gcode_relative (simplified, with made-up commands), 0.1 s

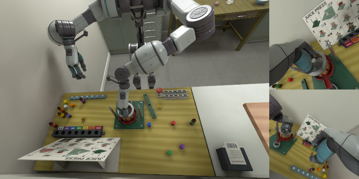R 539 -351 368, 3 0 -100, 100 0 3, 41, tips 21 27 153, 34 89 154, 9 88 155. L 708 -107 171, 1 0 -100, -100 1 -1, 29, tips 21 -33 153, 34 -83 155, 9 -83 154. Base. Camera 1045 54 899, -55 -12 -82, -2 99 -13

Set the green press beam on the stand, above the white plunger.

T1 G91 G1 X0.0 Y0.0 Z0.0 A0.0 B0.0 C0.0 S40.6
T2 G91 G1 X1.0 Y0.3 Z4.0 A0.0 B0.0 C0.0 S29.8
